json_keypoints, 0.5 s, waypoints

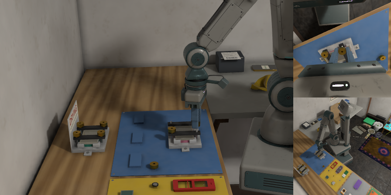R 325 107 874, 0 0 -100, -2 100 0, 24. Camera 39 1336 1484, 32 -87 -38, -94 -33 -5
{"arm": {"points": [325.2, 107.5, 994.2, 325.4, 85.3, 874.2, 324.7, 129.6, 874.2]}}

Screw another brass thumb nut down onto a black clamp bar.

{"arm": {"points": [324.9, 107.2, 988.1, 326.4, 89.5, 868.2, 323.1, 124.7, 868.1]}}
